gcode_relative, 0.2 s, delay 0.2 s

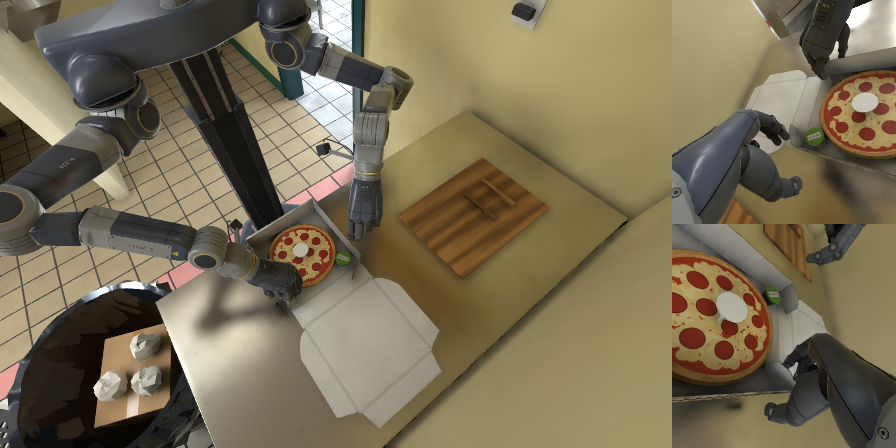R 517 -138 934, 22 -13 -97, 50 87 0, 34, tips 15 9 124, 15 72 126, 6 44 74, -10 40 66, -21 39 59. L 509 95 1009, 0 1 -100, -70 71 0, 54, tips 15 -12 124, 23 -81 125, 6 -81 125, -10 -40 66, -22 -39 60. Base. Camera 805 -145 1666, -44 26 -86, 59 80 -6

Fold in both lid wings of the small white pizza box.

T1 G91 G1 X-1.7 Y-2.4 Z-0.6 A0.1 B0.0 C3.0 S29.0
T1 M100 (index) 0.0 -4.1 -0.8
T2 G91 G1 X0.0 Y0.0 Z0.0 A0.0 B0.0 C0.0 S54.1
